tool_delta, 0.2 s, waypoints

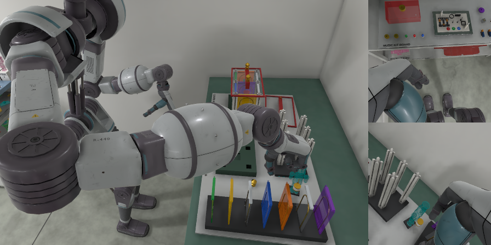R 254 618 478, 1 100 0, 99 -1 11, 33, tips 22 21 153, 22 94 155, 9 54 92. L -205 848 1010, -63 66 -41, -71 -71 -4, 119, tips 21 14 152, 30 -130 154, 6 -130 154. Base. Camera 1635, -5 65 76, 100 7 0

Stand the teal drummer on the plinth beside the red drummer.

R501503497500500497501t499500500i500500500m500500500 L500500500 B500500500
